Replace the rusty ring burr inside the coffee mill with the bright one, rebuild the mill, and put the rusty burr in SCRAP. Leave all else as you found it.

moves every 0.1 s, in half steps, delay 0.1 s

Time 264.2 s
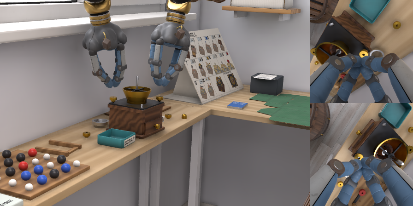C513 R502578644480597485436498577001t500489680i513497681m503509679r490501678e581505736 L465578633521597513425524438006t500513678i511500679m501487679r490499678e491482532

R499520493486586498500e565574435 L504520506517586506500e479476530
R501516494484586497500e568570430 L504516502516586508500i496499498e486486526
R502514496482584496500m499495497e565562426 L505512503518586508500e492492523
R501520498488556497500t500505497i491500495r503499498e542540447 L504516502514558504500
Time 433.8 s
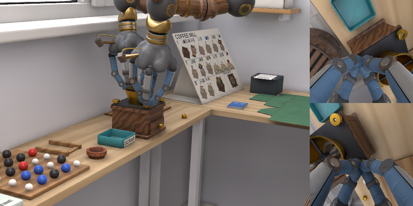C513 R479584655510597476523521595008t500486679i509501677m499514680r490499679e570515708 L492584619490597524403485519006t500513681i511501681m503487682r495499677e474437539

R504488500493444515500 L503486508509446486500t500485491i478499486m497523486r514501491e525554423
R504496502493428519500 L505494503508430482500r515501491
R504498502493418521500 L504498502509418480500t500484491i477499486m498524486r516501490
R503498503492410523500e483474527 L502500501511410476500t500486492i481499488m498520488r513501492
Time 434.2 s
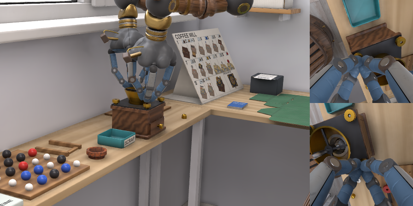C513 R479582655509597476478525594007t500486679i509500677m499513680r490499678e569512712 L492582620490596525403496477005t500512681i510501681m502488681r495500677e481451522

R501494503491404524500 L502496501510406474500t500493496i491499495m498510494r503500498
R503488503492402527500e487474534 L500490500508404473500t500494497i492500496m498509495r502499499
R504480506493402530500e493474539 L502482496505402469500t500494496m499509495
R505472509494400532500e496472542 L503472495504400467500t500494496i491499495
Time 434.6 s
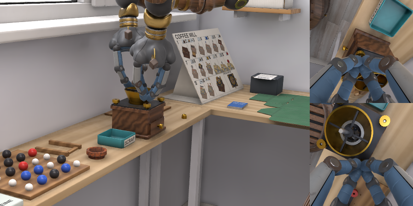C513 R479580656506597477411516543007t500486679i509500677m499513680r490499678e567507721 L492580620493597525455519413007t500513681i511501681m502487681r494499678e495469507

R504468511496398533500e495468544 L501468494503398466500i491499495m499509495r502500498
R504470511498398532500r503500498e493466543 L501470494500398467500
R505474509499398530500e490462540 L500476496497400468500t500494497
R504482506500400529500e486460535 L502482496498402471500m500509495
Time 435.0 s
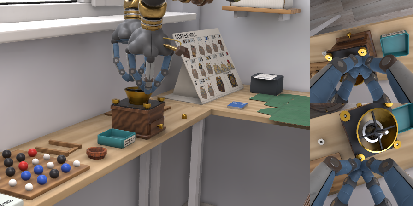C513 R479573658500597477406492466007t500486679i509500677m499513680r490499678e567499731 L492573618500597523536521409007t500514680i510501681m502487681r494500677e508484501

R503490503502428521500 L503490499498430479500r502500499
R504494502501470507500 L502496501499470493500
R502498501500494500500 Lm500508496
Li492499496
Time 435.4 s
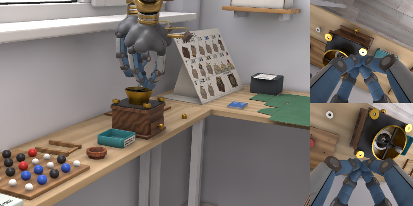C513 R479572658498597478424484437007t500486679i509500677m499513680r490499678e565496734 L492572618502597523565516426007t500514680i510501681m502487681r494500677e514491501

Rm500494497 Lt500495497r502501499
Ri499500499
hold
Lm501508496
Lr501501499
hold
R502500501499494502500 L502502501500494500500t500495497i493499496m501507496
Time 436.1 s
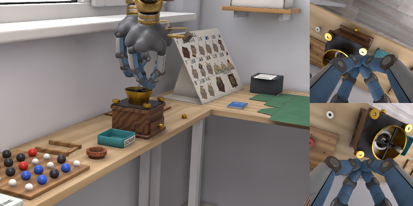C513 R479572658498597478423484438007t500486679i509500677m499513680r489499678e565496734 L492572618501597523564516425008t500514680i510501681m502487681r493500677e514491501

R503506499499468506500 L504506502500470496500t500498498i497499497m501503497r497500500
R503512497500444509500 L505512504500444491500t500503498i503499498m501497498r491500501e538544509
R501520494498434508500 L504522506502434492500t500505499i507499499m501493499r488500502
R499528493497432507500 L503530508505432494500t500497499i496499499m501504499r497501502
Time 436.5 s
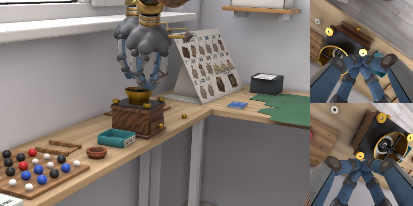C513 R479574657501597477446481418007t500486679i509500677m499513680r490499678e562493734 L492574618499597523584513447011t500516679i512501679m503486680r490500677e522499502

R500532491496432509500e468482488 L505532509507430494500t500498500i496499500m500503500r499500501
R502528492496432509500 L505528509505432494500t500497500m499504500
R503520495495432511500 L506522507506432492500t500497500i495499499m499506499r503500500
R502514496492432512500 L505516504508432488500
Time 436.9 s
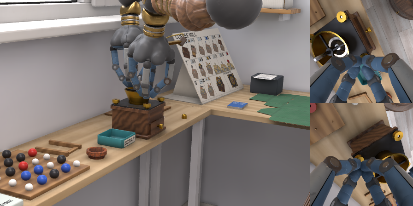C513 R479582655508597476503476403007t500486679i509500677m499513680r490499678e556489731 L492582620492596525600507505009t500514679i511501680m502486680r487500678e540513507

R502506501493434515500 L503506503507434485500t500496500m501506499r503500501
R502504501495440515500e485484500 L502504501504442486500t500495499r504500500
R502514501498466510500t500502499 L502516501502466492500t500495499m501505498r505500499
R502524501500500500500t500502498 L503524499500498500500t500498498i494499497m501506497r503500498
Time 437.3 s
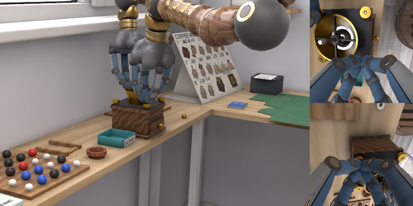C513 R479584655509597476544474414007t500486679i509500677m499512680r490499678e554487731 L492584621491596526590497544006t500512680i510500681m502487682r490500679e552521513

R503516499502542490500m500494497 L503516499497542512500t500496497i491500496m500509495r504501497
R503512497507576481500t500505498i495500498m500490495r506500497 L502514501493578521500
R503512497509590476500t500510495i488501493m500484490r513500492e507522485 L499512502489590524500i491500495r502500499
R505512498510592474500t500513494i484500491m500479488r517500491e507520485 L499510502491592524500t500494497i490499494m500511494r504500499
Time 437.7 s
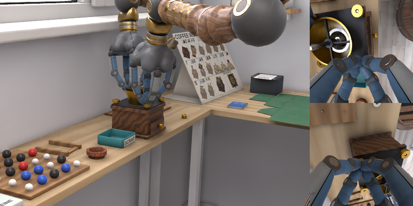C513 R478585656508597475496476403005t500487678i509500677m500512680r491500677e556491729 L492585620490596526599511499006t500513680i510501681m501488681r493501676e539513506

R508512497509592476500e510526483 L499510502491594524500t500491495i486499492m500515492r507499497
R508512497507592475500e512528484 L498510499491594524500t500490494i484499491m500517491r508499496
R509512495507594475500e513528482 L496510498490594526500t500489494i483499490m499518490r509499495
R509512495508596473500t500512493r516500491e514528480 L494510499490594526500t500488494i482499489m499519489r510500495
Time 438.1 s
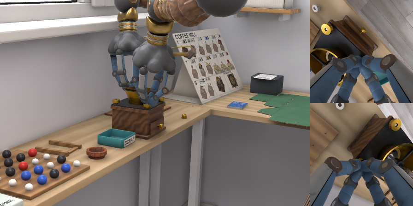C513 R478585656508597476431488429004t500488678i508500677m500511680r492500677e559495727 L493585620490596526571525434005t500513679i509501680m501488681r494500676e519496502

R507512494507596475500i484500491m500479487e515530476 L494510499490596526500t500487493i481499488m499520488r511500494e404410517
R507512494507596475500e515530476 L493510501492598527500t500486493i480499488m500521487r513500493e406408527
R507510494507596475500e515528476 L494510504492598527500t500485492i478499487m499523486r514500492e411410540
R506510496507596475500e514528475 L493510506490598526500m499524486
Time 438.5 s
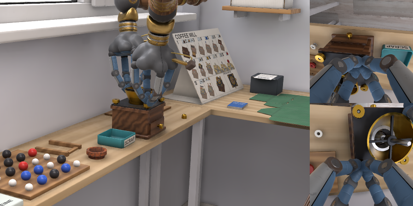C513 R478585656508597476401505485004t500488678i508500677m500511680r492500677e562501723 L493585620490596526514527405004t500512679i509501680m501489681r493500676e499476506

R505510498507596475500e514528474 L491508505490598526500r515500491
R507510499508598473500e514528474 L490506507492596527500
R509504500507588475500t500508495i489500493m499484491r510500494e513524477 L492502507493588525500i478500486
R509492500505552485500t500502499i498500499m498494497r502500499 L492490507495552515500i477500487
